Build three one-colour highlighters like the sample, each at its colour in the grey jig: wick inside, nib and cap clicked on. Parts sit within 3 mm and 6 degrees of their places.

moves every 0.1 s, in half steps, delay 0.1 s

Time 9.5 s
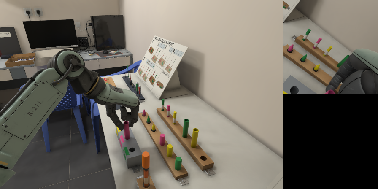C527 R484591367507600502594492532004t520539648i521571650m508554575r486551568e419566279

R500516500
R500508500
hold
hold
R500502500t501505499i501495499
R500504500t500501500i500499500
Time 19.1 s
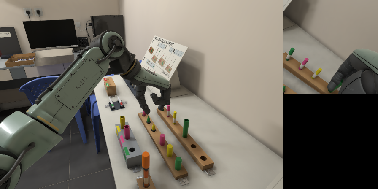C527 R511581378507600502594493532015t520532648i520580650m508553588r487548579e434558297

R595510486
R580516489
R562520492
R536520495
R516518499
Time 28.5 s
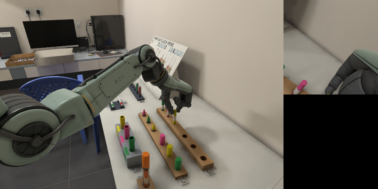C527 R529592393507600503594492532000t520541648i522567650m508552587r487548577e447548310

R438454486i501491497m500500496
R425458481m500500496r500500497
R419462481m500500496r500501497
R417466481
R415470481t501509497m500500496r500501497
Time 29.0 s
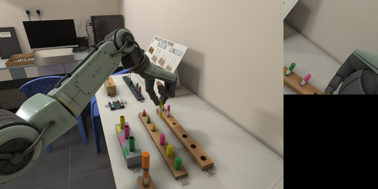C527 R513580389508600503594491532000t520542648i522567650m508552581r487549572e438554305

R415472481
R415474481m500501497r500501497
R415476481
R425484483
R440492486m500501499r500502499
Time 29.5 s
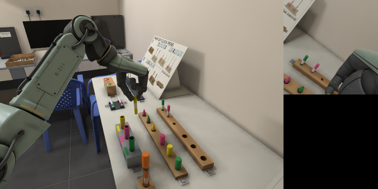C527 R489572384508600503594491532000t520542648i522567650m508553577r487550568e427559299

R460502490
R478506495
R490506498
hold
hold
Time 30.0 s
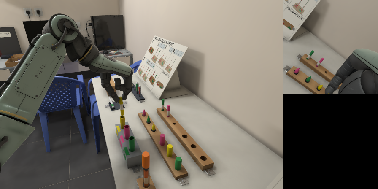C527 R479572382508600503594492532000t520542648i522567650m508554576r487552567e423561296

R500504500
R498510500
R498514500
R500516500
R500528500
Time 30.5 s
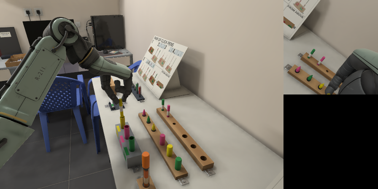C527 R479574382507600502594492532000t520542648i522567650m508554576r487552567e422561296

R500540500
R500548500
R500550500
R502540500
R502524500
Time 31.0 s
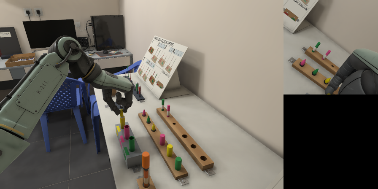C527 R479586382507600502594492532000t520542648i522567650m508554576r487552567e421562292

R500512498
hold
hold
hold
R500500502t501507498i501493498
Rt500502499i500498499
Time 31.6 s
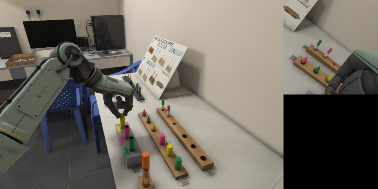C527 R479588382507600503594492532000t520542648i522567650m508554576r487552567e421563290

R500500500t500499500i500501500
hold
Rt500499500i500501500
Rt500499500i500501500
Rt500497500i499503500
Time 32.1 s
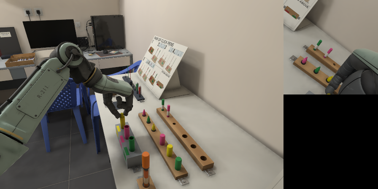C527 R479588382507600503594492532002t519540648i522569650m508554576r487552567e421563290

R500494500t500495500i499507500m500499503r500498503
R502480500i499507500m500497505r500497507
R510470504m500499508r500497508
R531474517m500500505r500498508
R557484530i500501500m500500504r500499506
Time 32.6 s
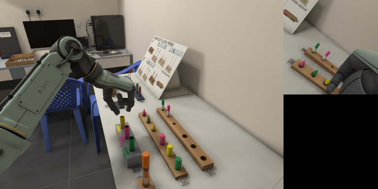C527 R481584383507600503594492532010t519535648i521577650m509552582r487549574e421562292

R577494541t500500501m499500503r500500504
R588502547
R592508548m500500503
R590510547m500500503
R590514547
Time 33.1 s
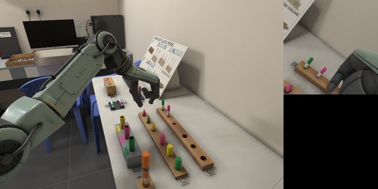C527 R503584395507600502594493532010t519535649i521577650m508552587r487549579e433555305

R586518547m500501502
R575520541
R559520530
R537518519
R520516509
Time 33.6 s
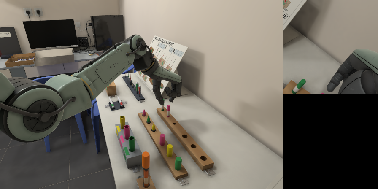C527 R523589406506600502594493532011t519535649i521577650m508552589r487549579e446543318

R508510504
hold
hold
hold
R498510500
R500520500t500503500i500499500
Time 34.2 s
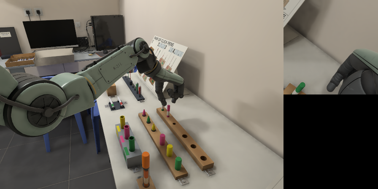C527 R525591407507600503594492532011t519535649i521577650m508552589r487549579e447541319

R500522500t500506500i500496500
R500516500
R500510498t500506500i500496500
R500506500t500505500i500495500
Rt500505499
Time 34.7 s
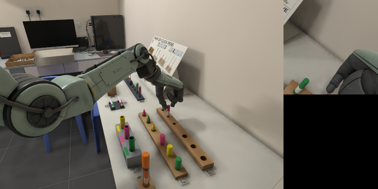C527 R525595407507600502594492532003t519541649i521574650m508552589r487549579e447542319

Rt500506500i501495500
Rt500503499i500498499
R500496498t501506498i501494498m500500498r500500498
R500482498t501510496i501490496m500500496r500500496
R496466496i502490497
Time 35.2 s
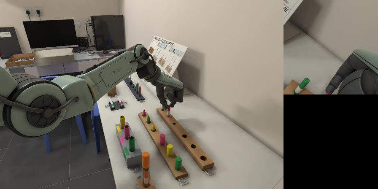C527 R525595407507600503594492532000t519544649i521571650m508552589r487549579e447542319

R483454483t501510497i502490497m500500496r500500496
R465452469m500500496r500500497
R450454454m500500496r500500497
R440460444m500500496r500501497
R436466438
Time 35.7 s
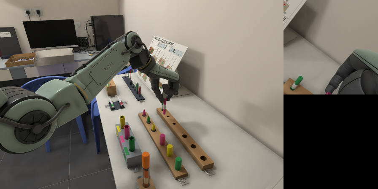C527 R518584400508600503594492532000t520545649i522570650m508553582r487549573e442548313

R434468435m500500496r500501497
R432470435
R430472433m500500497r500501497
R428474433m500501498
R430476435
